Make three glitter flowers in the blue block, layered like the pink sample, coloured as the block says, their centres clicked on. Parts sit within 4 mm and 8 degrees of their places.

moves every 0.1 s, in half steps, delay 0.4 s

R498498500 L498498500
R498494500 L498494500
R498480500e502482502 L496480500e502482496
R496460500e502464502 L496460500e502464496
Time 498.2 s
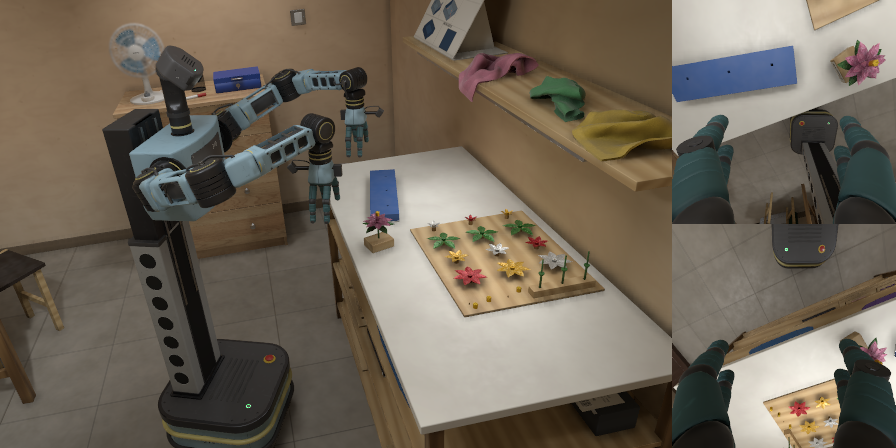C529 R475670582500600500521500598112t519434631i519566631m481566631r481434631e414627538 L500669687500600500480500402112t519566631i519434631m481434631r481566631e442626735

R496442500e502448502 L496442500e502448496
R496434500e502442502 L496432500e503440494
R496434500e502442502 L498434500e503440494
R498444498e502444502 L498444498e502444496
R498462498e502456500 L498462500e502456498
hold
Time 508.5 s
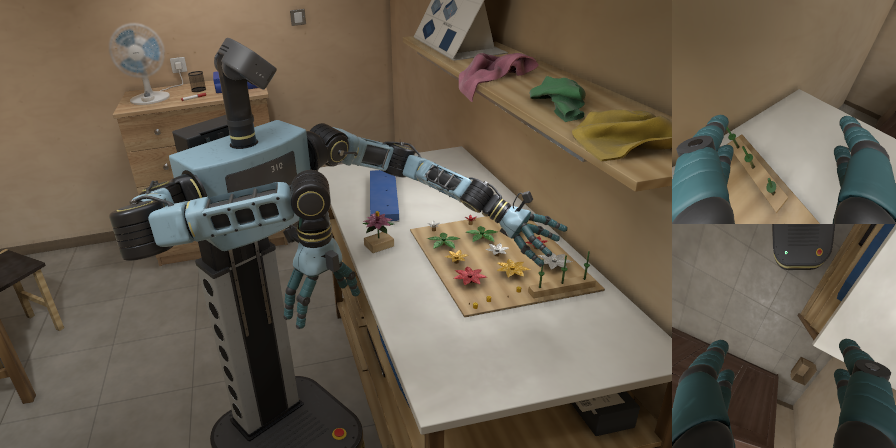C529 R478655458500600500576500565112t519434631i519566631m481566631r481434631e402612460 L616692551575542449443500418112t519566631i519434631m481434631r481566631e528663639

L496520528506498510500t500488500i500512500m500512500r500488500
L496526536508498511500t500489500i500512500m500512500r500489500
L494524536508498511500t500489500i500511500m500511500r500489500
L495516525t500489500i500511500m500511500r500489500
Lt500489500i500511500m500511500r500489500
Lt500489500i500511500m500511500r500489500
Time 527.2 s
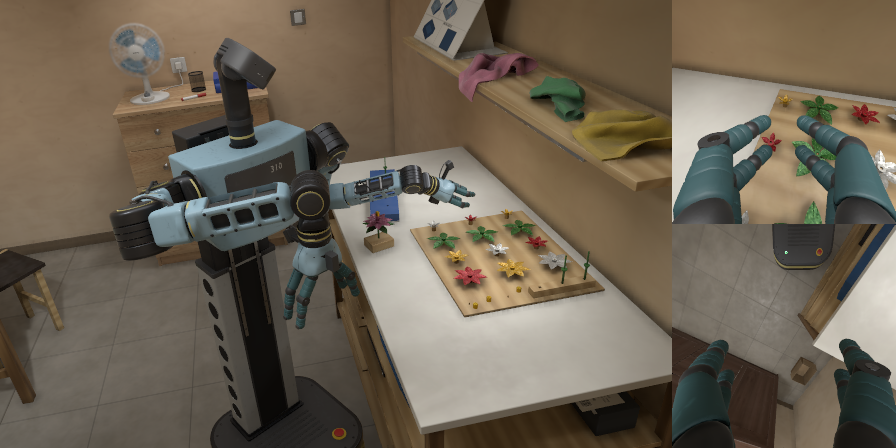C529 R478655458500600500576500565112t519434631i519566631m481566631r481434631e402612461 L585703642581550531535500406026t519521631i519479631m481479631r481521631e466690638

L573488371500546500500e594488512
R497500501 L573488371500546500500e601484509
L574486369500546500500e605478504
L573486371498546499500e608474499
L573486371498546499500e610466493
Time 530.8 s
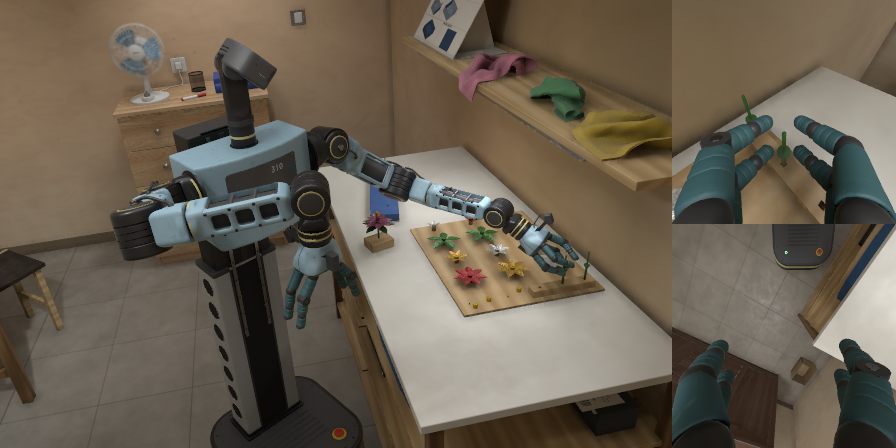C529 R478655458500600500576500565112t519434631i519566631m481566631r481434631e402612460 L632716560572550451444500417017t519516631i519483631m481482631r481517631e526677624

Lt500495500i500505500m500504500r500495500
Li500505500m500504500r500495500
Li500505500m500504500r500495500
L497496501t500497499i500503499m500502499r500497499
L497490501t500494497i500507496m500507497r500493496
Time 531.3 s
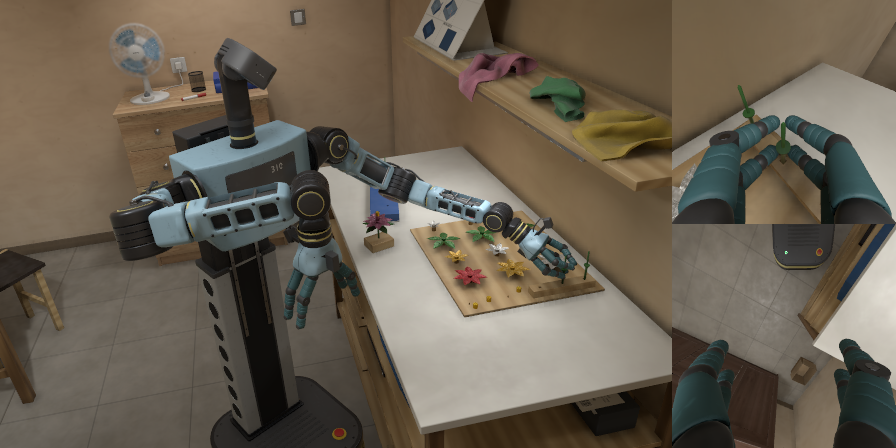C529 R478655458500600500576500565112t519434631i519566631m481566631r481434631e402612461 L632717560572550451444500417003t519508631i519489631m481487631r481511631e526677624

L497482501t500496498i500504497m500505498r500496497
L497470501m500504498e506488510
L497462501
L496462500
L497466501
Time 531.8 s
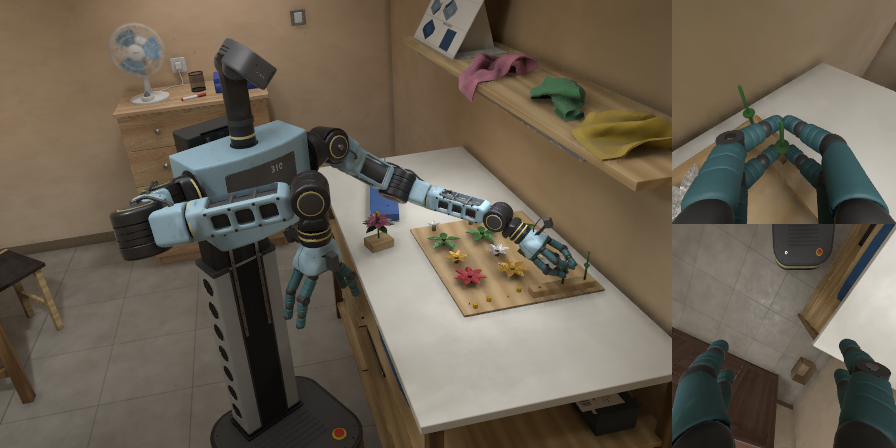C529 R478655458500600500576500565112t519434631i519566631m481566631r481434631e402612460 L632717560572550451444500417000t519504631i519492631m481489631r481508631e526677624

hold
L497486501
hold
hold
Lt500498499
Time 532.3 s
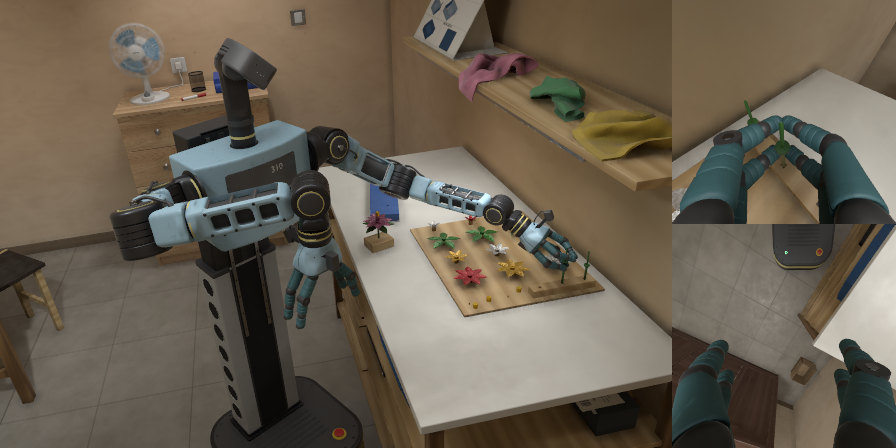C529 R478655458500600500576500565112t519434631i519566631m481566631r481434631e402612461 L632711560572550452444500417000t519504631i519492631m481489631r481508630e527675627

hold
L494498503500498500500
L482498520500494500500i500504499
L468496541500486500500
L448494572500476500500
L434492596500468500500i500504498
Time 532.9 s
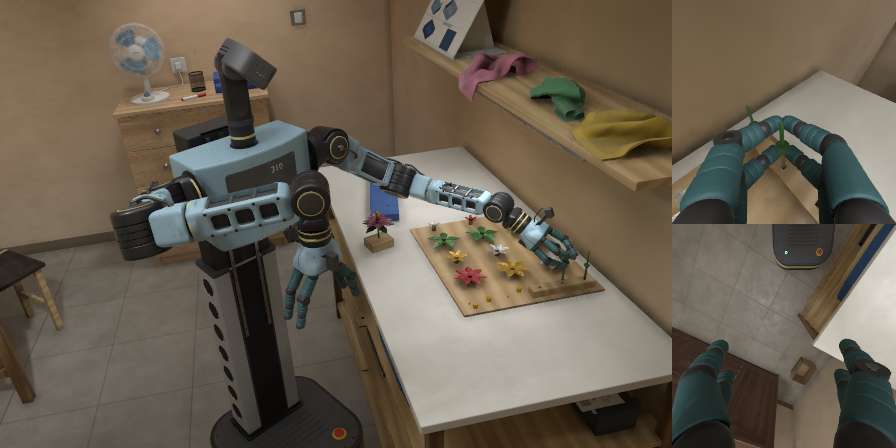C529 R478655458500600500576500565112t519434631i519566631m481566631r481434631e402612461 L632710560572550452444500417000t519504631i519492631m481489631r481508630e527675627

L425490614500462500500
L421490623500458500500
L419490627501456498500e384544531
L418490629501456498500
L417490628501456498500
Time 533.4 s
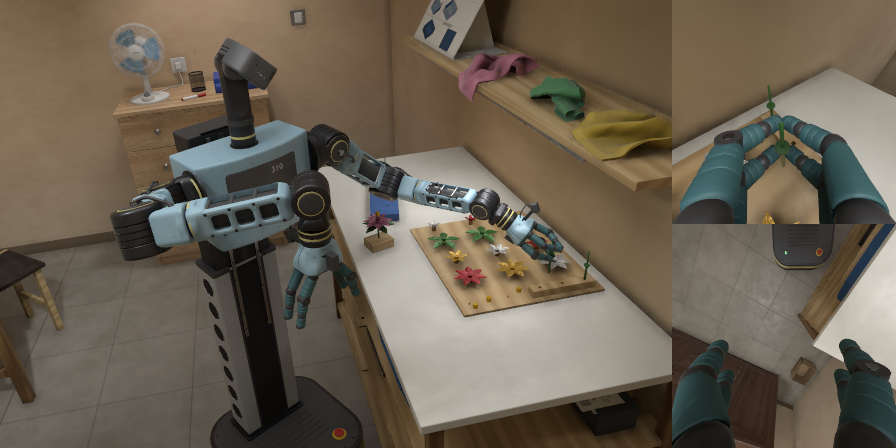C529 R478655458500600500576500565112t519434631i519566631m481566631r481434631e402612461 L623709573578550462457499410000t519505631i519492631m481489631r481508630e515681635

L418490626501458498500
L418492626501458498500t500498499e391518503
L419494624500458500500i500503499e394512500
L419496624500458500500e399506496
L417496623502456501500e400504490
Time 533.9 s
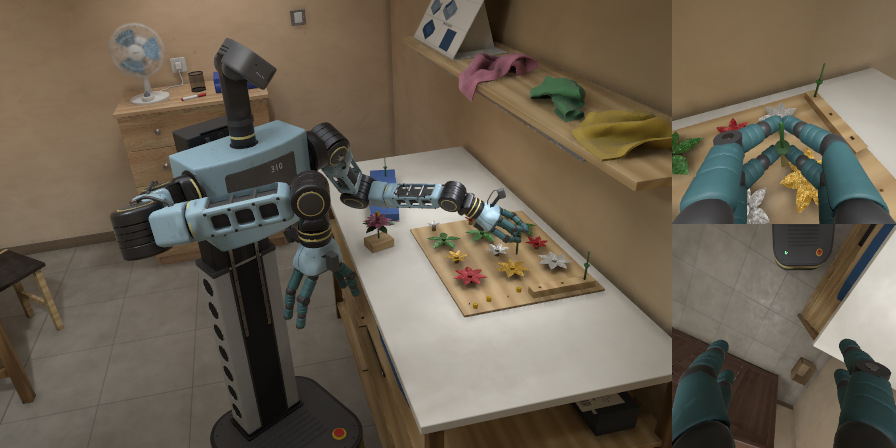C529 R478655458500600500576500565112t519434631i519566631m481566631r481434631e402612461 L609707595585550483480499402000t519504631i519492631m481489631r481508630e497687640

L417496623502456501500e405502485
L417496623503458499500e410498481
L417496623501458498500e415496480
L417496623501458498500e420492478
L417496623500458500500e428490478
